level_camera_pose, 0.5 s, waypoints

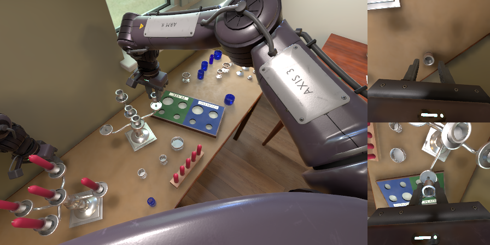R -113 509 461, 0 100 0, -91 0 41, 25. L -511 654 240, 0 100 0, -100 0 -9, 43. Base. Camera 1499, 0 83 55, 100 0 0
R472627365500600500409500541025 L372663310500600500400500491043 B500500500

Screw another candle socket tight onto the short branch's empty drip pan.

R471634364500600500409500542000 L372673310500600500400500491043
